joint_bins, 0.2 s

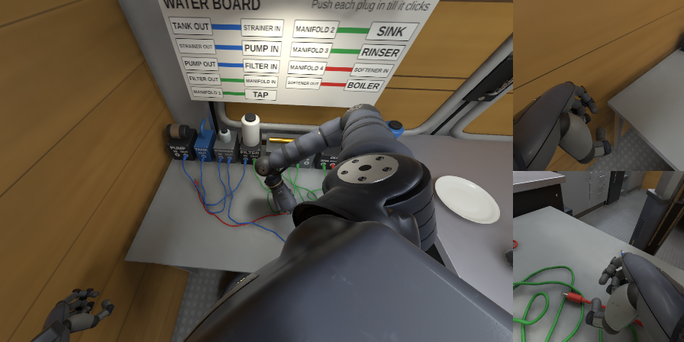R joints 50 66 -96 109 90 -91 -96, 204 -364 63, -25 -43 -87, -87 50 0, 13, tips 17 27 106, 17 66 107, 6 43 75, -10 40 66, -21 39 60. L joints -32 37 5 139 23 -56 59, 368 243 152, 18 -46 -87, -93 -36 0, 14, tips 17 -27 106, 17 -67 108, 7 -43 75, -10 -40 66, -22 -39 59. Torso joints 802. Base. Head -43 54. Camera 103 -50 704, 43 -40 -81, -68 -73 0

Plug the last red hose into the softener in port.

122 118 126 117 123 133 126 26 128 129 128 128 128 128 128 128 128 128 128 128 128 129 128 128 128 128 128 128 128 128 37 128 128 128 128 128 128 128 128 128 128 128 128 128 128 128 128 128 128 128 128 128
